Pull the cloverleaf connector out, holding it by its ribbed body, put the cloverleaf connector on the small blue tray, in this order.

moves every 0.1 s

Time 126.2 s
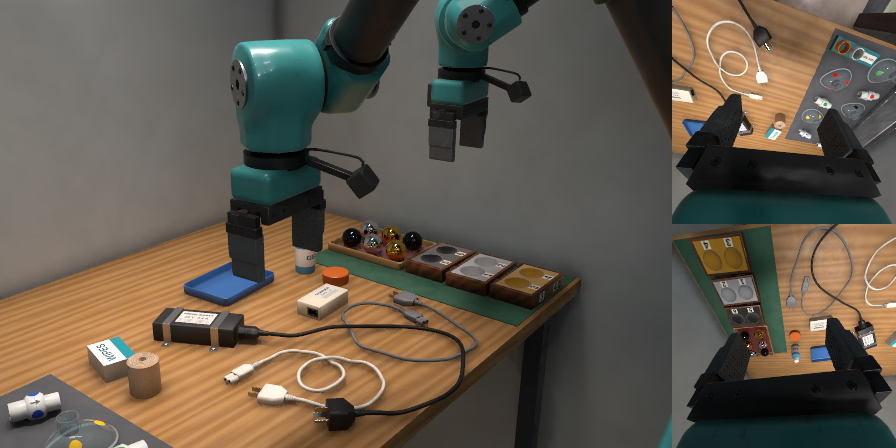C520 R547569524500600500444501417094 L484579437500600499444500417094

R500500500500500500460
R493504497500499501460
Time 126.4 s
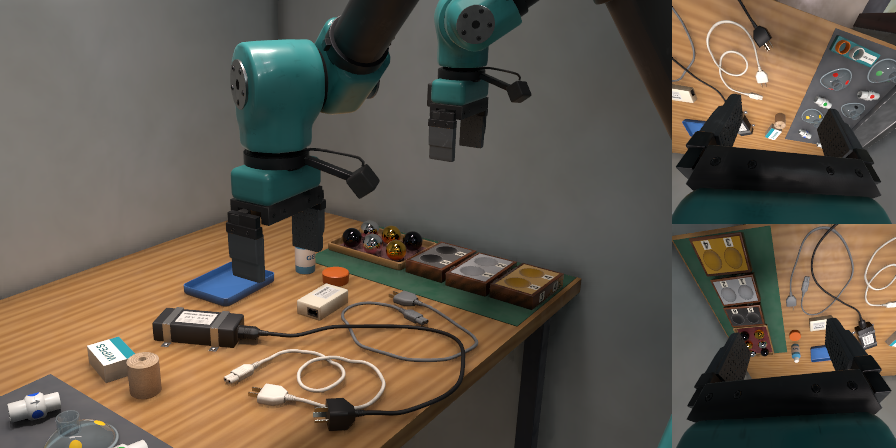C520 R547569524500600500444500417089 L484579437500600499444500417094

R481510492501497502460
R469515488501495503466
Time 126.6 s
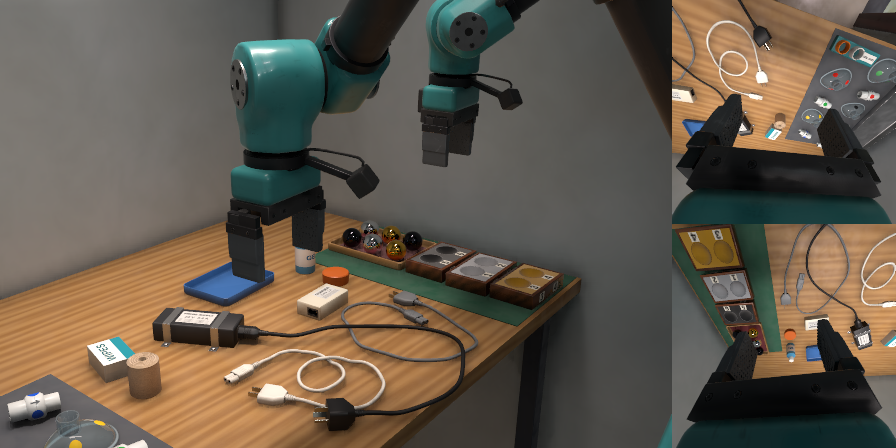C520 R542572522498600501447500415071 L484579437500600499444500417094

R462519486501494504500
R459521484502494504500
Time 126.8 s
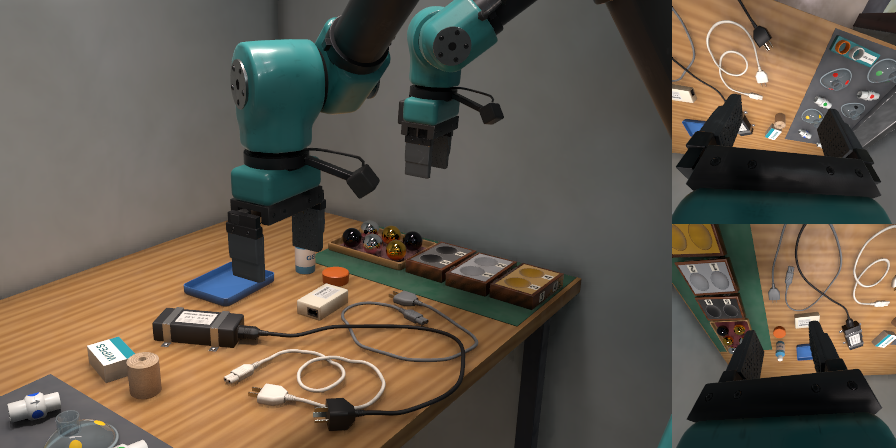C520 R533576519495600502451499413053 L484579437500600499444500417094

R457522482502493505500
R456523483502493505500
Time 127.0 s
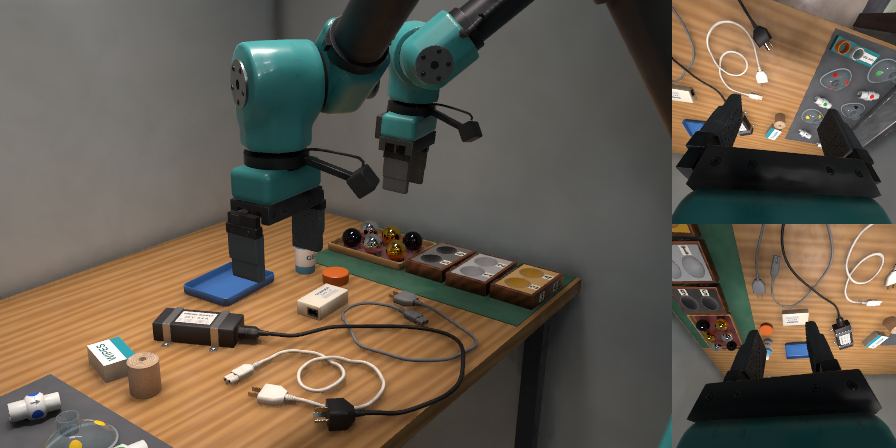C520 R523581515492600503455499411050 L484579437500600499444500417094

R455523483502493505500
R454523482502493505500
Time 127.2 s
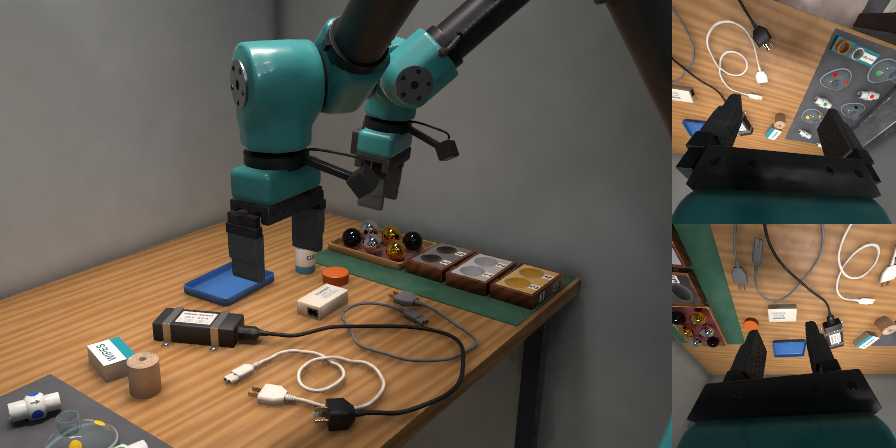C520 R514586512489599504460499408050 L484579437500600499444500417094

R455522482502493505500
R456522483501494505500
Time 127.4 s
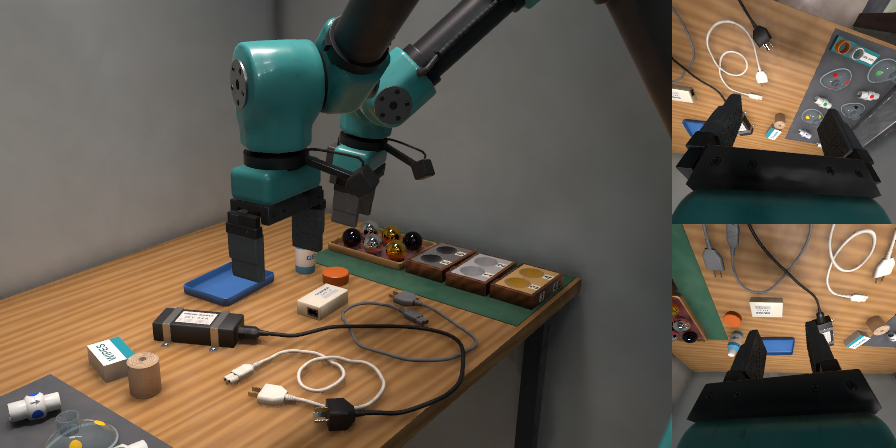C520 R504591508485599505465499406050 L484579437500600499444500417094

R456522483501494505500
R455525483502493506500
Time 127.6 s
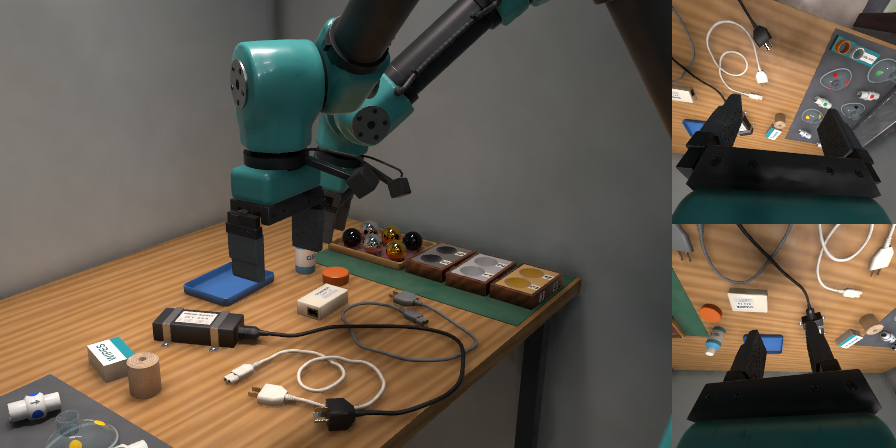C520 R494596504482598505469499405050 L484579437500600499444500417094

R457526484502493506500
R459530486502493505500
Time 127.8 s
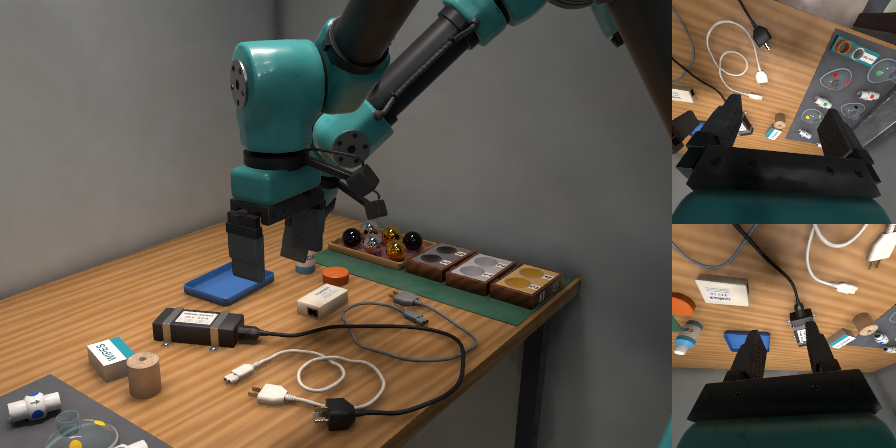C520 R485602501478597505474499403050 L484579437500600499444500417094

R462532488502493505500
R468535491501495504500
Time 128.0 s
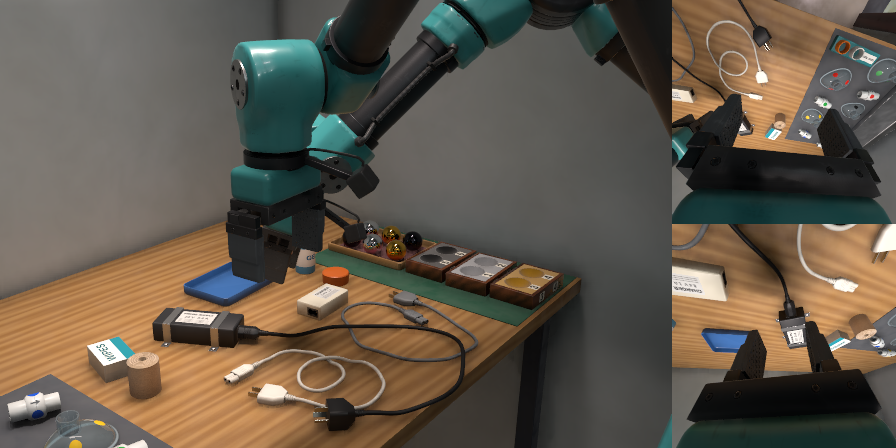C520 R477610498474597505480500402050 L484579437500600499444500417094

R476535494
R484529498500499501500
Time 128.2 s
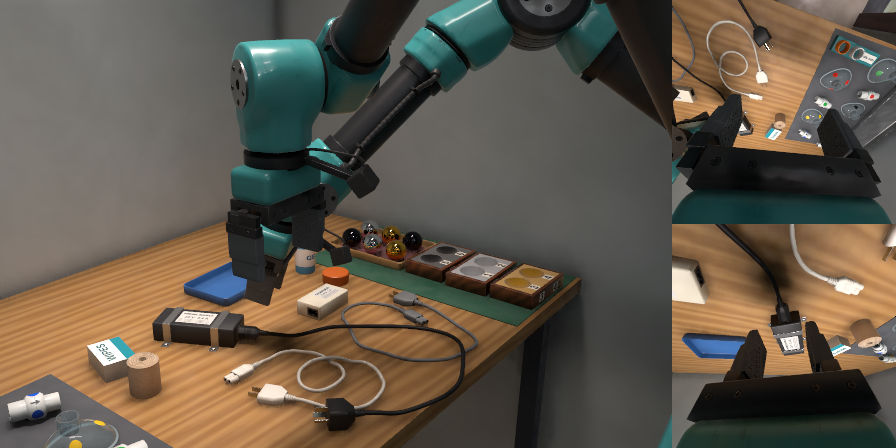C520 R472617497474596505480500402050 L484579437500600499444500417094

R489523500
R494515501
